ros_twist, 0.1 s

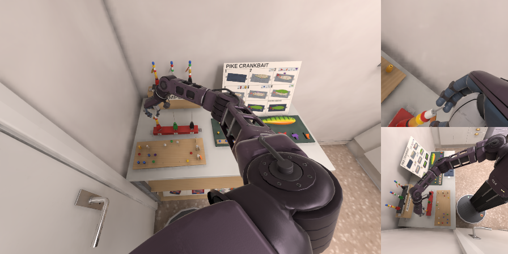R 600 -150 132, -1 0 -100, 56 83 0, 20, tips 13 23 105, 20 56 105, 5 56 105, -9 34 55, -18 33 49. Base. Head -34 54. Camera 112 -43 669, 49 -33 -81, -56 -83 0

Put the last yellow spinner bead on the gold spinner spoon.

twist: {linear: {x: 0.011, y: 0.007, z: 0.002}, angular: {x: 0.00, y: 0.00, z: 0.00}}
gripper: {position: 0.021}
thumb: {thumb_x: 0.000, thumb_y: 0.000, thumb_z: 0.000}
index: {index_x: 0.000, index_y: 0.000, index_z: 0.000}
middle: {middle_x: 0.000, middle_y: 0.000, middle_z: 0.000}
ring: {ring_x: 0.000, ring_y: 0.000, ring_z: 0.000}
little: {little_x: -0.004, little_y: 0.002, little_z: 0.011}
cmd_vel: {linear: {x: 0.000, y: 0.000}, angular: {z: 0.00}}
head: {pan: 0.00, tilt: 0.00}
